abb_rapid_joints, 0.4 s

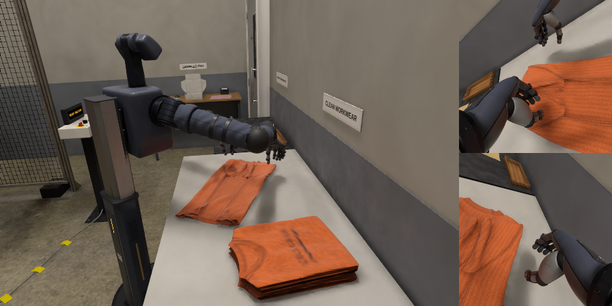R joints 57 64 -72 101 -123 48 -142, 565 -299 936, -2 10 -99, 99 14 -1, 50, tips 14 14 124, 21 79 126, 4 79 126, -12 80 122, -27 82 110. L joints 70 16 -88 105 42 -70 63, 468 -83 950, -7 -3 -100, -86 51 5, 20, tips 15 -29 124, 21 -64 125, 4 -65 125, -13 -65 122, -27 -67 110. Torso joints 761. Base. Camera -505 -1146 1499, 63 69 -36, 72 -69 -5
T_ROB_R: MoveAbsJ [57.2,63.9,-71.5,101.4,-122.5,47.8,-142.3], vmax, fine, tool0;
T_ROB_R: g_MoveTo 50.1;
T_ROB_R: Set_thumb [14.5,13.9,124.1];
T_ROB_R: Set_index [21.2,79.0,125.5];
T_ROB_R: Set_middle [4.1,79.1,125.5];
T_ROB_R: Set_ring [-12.4,79.7,121.9];
T_ROB_R: Set_little [-27.0,81.6,109.7];
T_ROB_L: MoveAbsJ [69.6,16.4,-88.5,105.0,41.8,-70.4,63.3], vmax, fine, tool0;
T_ROB_L: g_MoveTo 20.1;
T_ROB_L: Set_thumb [15.0,-29.3,124.2];
T_ROB_L: Set_index [21.0,-64.0,125.3];
T_ROB_L: Set_middle [3.7,-64.7,125.3];
T_ROB_L: Set_ring [-12.8,-65.2,121.9];
T_ROB_L: Set_little [-27.4,-66.6,109.6];
Set_torso [761.3];
Set_base [0.0,0.0,0.0];

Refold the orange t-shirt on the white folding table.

T_ROB_R: MoveAbsJ [60.6,52.7,-72.5,90.1,-123.5,49.2,-143.6], vmax, fine, tool0;
T_ROB_R: g_MoveTo 50.0;
T_ROB_R: Set_thumb [14.6,14.0,124.1];
T_ROB_R: Set_index [21.1,78.7,125.5];
T_ROB_R: Set_middle [4.2,78.6,125.5];
T_ROB_R: Set_ring [-12.4,79.9,122.0];
T_ROB_R: Set_little [-27.3,81.0,109.7];
T_ROB_L: MoveAbsJ [72.9,21.1,-89.6,99.0,51.6,-57.8,43.4], vmax, fine, tool0;
T_ROB_L: g_MoveTo 20.5;
T_ROB_L: Set_thumb [15.1,-28.8,124.2];
T_ROB_L: Set_index [21.0,-64.1,125.3];
T_ROB_L: Set_middle [3.7,-64.7,125.2];
T_ROB_L: Set_ring [-12.7,-65.2,121.8];
T_ROB_L: Set_little [-27.4,-66.7,109.6];
